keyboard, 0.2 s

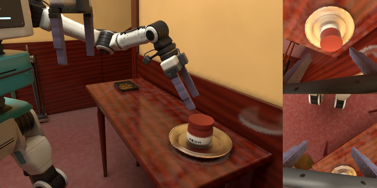R -189 116 625, 0 100 0, 33 0 94, 128. L 177 275 670, 49 86 -17, 33 0 94, 113. Camera 448, 0 36 93, 100 0 0

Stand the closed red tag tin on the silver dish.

L> a19 r15 w2
